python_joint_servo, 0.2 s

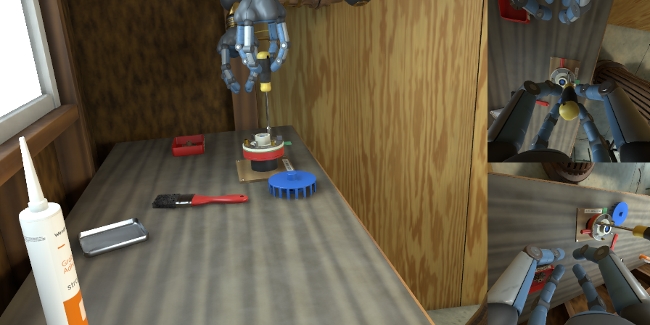R joints 80 70 -86 87 95 -87 -33, 632 -531 1145, 5 42 -90, 77 57 31, 30, tips 0 -25 179, 24 0 179, 0 25 179, -25 0 179. L joints -20 80 -76 62 74 -97 127, 600 -352 1224, 0 0 -100, -68 -74 0, 41, tips 0 31 179, 30 0 178, 0 -30 179, -31 0 179. Torso joints 567. Base. Camera 863 868 1383, -14 -94 -32, -98 18 -9
right.servo_j([1.388, 1.230, -1.493, 1.513, 1.652, -1.523, -0.584])
right.gripper.move(0.030)
right.move_thumb(0.000, -0.025, 0.179)
right.move_index(0.024, 0.000, 0.179)
right.move_middle(0.000, 0.025, 0.179)
right.move_ring(-0.025, 0.000, 0.179)
left.servo_j([-0.354, 1.390, -1.333, 1.076, 1.292, -1.687, 2.221])
left.gripper.move(0.041)
left.move_thumb(0.000, 0.031, 0.179)
left.move_index(0.030, 0.000, 0.178)
left.move_middle(0.000, -0.030, 0.179)
left.move_ring(-0.031, 0.000, 0.179)
torso.move(0.567)
base.move(0.000, 0.000, 0.000)

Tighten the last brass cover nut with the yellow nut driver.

right.move_thumb(0.000, -0.024, 0.179)
right.move_middle(0.000, 0.024, 0.179)
right.move_ring(-0.024, 0.000, 0.179)
left.servo_j([-0.364, 1.355, -1.266, 1.073, 1.230, -1.724, 2.617])
left.gripper.move(0.032)
left.move_thumb(0.000, 0.026, 0.179)
left.move_index(0.026, 0.000, 0.179)
left.move_middle(0.000, -0.025, 0.179)
left.move_ring(-0.025, 0.000, 0.179)
